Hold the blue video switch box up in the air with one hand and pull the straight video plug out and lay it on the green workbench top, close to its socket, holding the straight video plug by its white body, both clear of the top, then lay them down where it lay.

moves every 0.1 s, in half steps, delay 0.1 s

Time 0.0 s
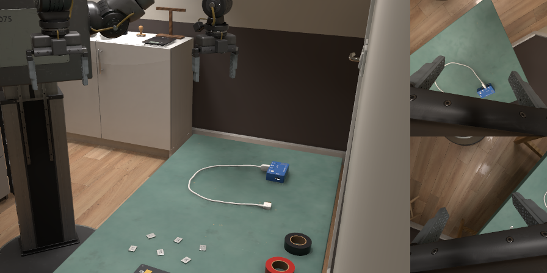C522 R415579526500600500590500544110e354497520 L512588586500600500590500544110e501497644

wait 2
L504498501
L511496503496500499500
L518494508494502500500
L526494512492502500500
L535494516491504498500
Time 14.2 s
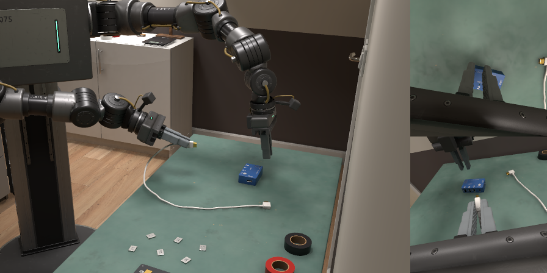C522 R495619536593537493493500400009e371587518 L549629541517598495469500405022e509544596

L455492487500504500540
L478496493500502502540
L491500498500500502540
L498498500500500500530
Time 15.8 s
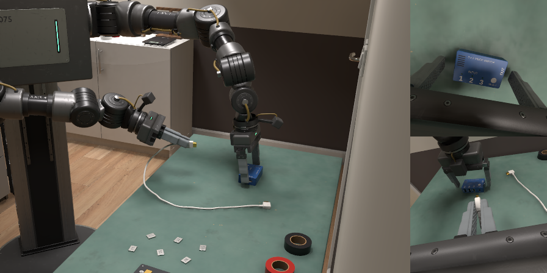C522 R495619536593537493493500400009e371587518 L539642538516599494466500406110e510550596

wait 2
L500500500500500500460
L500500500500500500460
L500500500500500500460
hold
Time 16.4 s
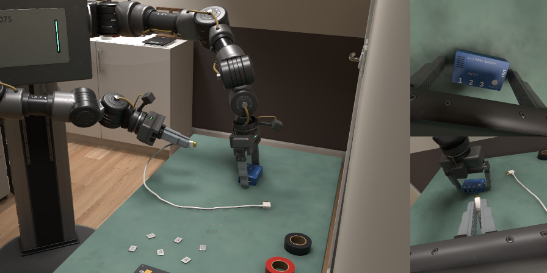C522 R495619536593537493493500400009e371587518 L539644538516599494466499406109e510551596

L500498500500500500460
L500498500500500500470
L500498500500500500490
L500490500500500500490
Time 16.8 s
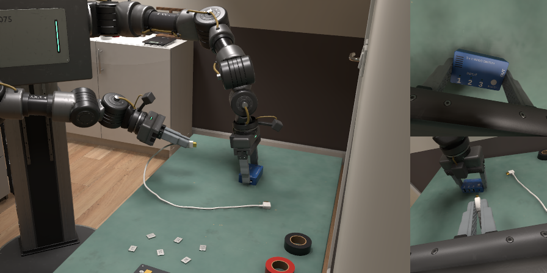C522 R495619536593537493493500400009e371587518 L539644538516599494466499406080e510551596

L500478502500500500490
L511460503
L527452508
L553462513
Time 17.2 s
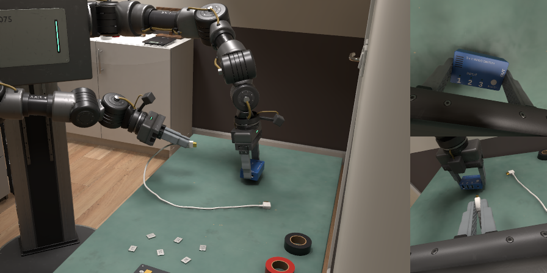C522 R495619536593537493493500400009e371587518 L541639539516599494466499406079e510549597

L573480518500498500500
L582502520
L575518518500498498500
L549532512
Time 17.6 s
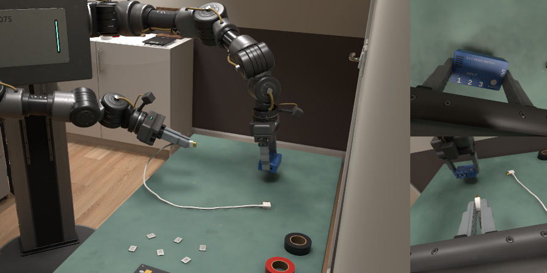C522 R495619536592537493493500400009e371587518 L554636542515599494467499406079e509549595

L520538505
L502534501
L498524499500500500526
L500512498
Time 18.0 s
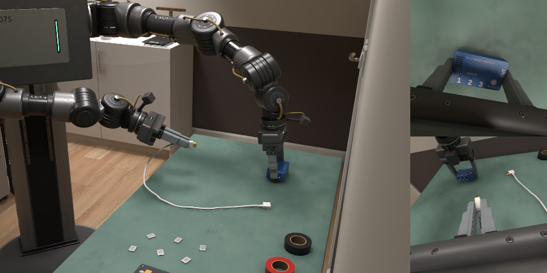C522 R495619536593537493493500400009e371587518 L559643543516599494467499406079e508555591

L500504500
hold
hold
hold
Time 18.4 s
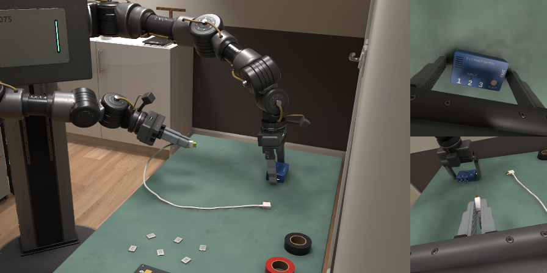C522 R495619536593537493493500400009e371587518 L559644543516599494467499406105e507556590

hold
hold
L498488500
L498474500
L494448500500498500500
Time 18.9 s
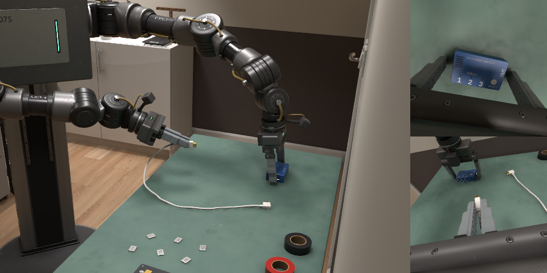C522 R495619536593537493493500400009e371587518 L559643543515599494467499406105e507556591

L485430498500498502460
L457426493501494506460
L429436487503490512460
L405454483503486514460
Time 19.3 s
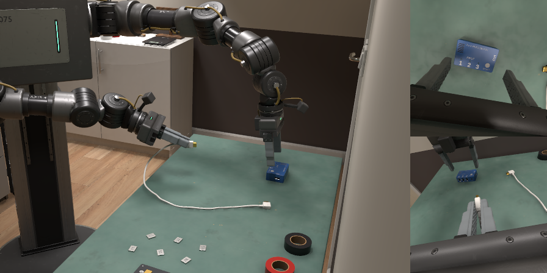C522 R495619536593537493493500400009e371587518 L553630542513599495470499405083e509548594

L394468482504484515464e500468508
L386478482504484517500e497468503
L384480482505484519500e493468496
L386480482505484519500e489468490
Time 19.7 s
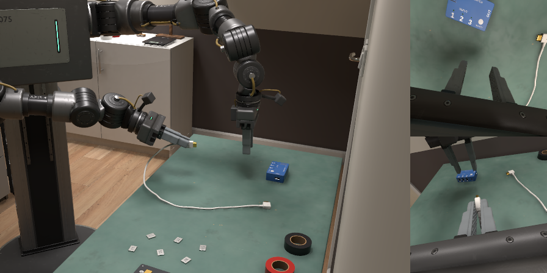C522 R495619536593537493493500400009e371587518 L533624539504600497480498402040e509541596

L386480482504484517500e489472488
L392484482504486515500e489478490
L399488487503488514500e490478492
L418496494502492510500e495488497
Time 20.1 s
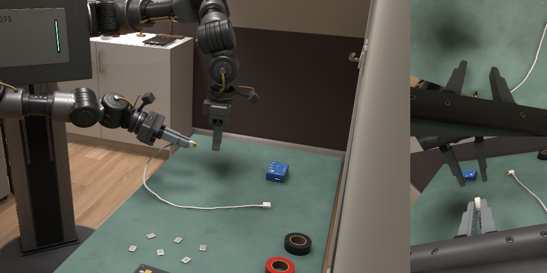C522 R495619536593537493493500400009e371587518 L512620535494600500490499401040e507535594

L434502499e498492500
L453506502501498504500
L468504502
L482502501
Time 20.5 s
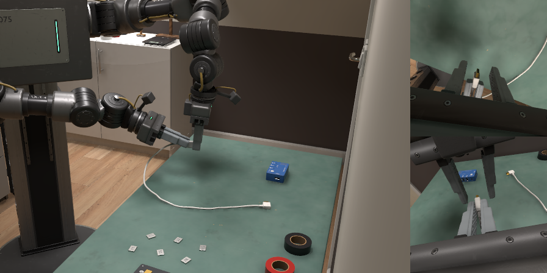C522 R495619536593537493493500400009e371587518 L500621535490600501493500400040e506533594

hold
hold
L500500500500500500460
hold
hold
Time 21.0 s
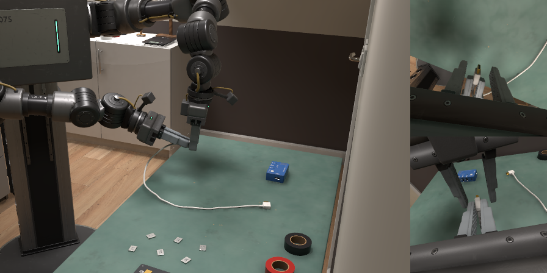C522 R495619536593537493493500400009e371587518 L499621535490599501493500400040e506534594

hold
hold
hold
hold
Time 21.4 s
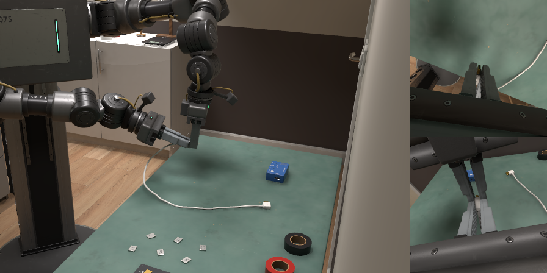C522 R495619536593537493493500400009e371587518 L499621535490599501493500400009e506534594

hold
R500500500500500500521
hold
hold
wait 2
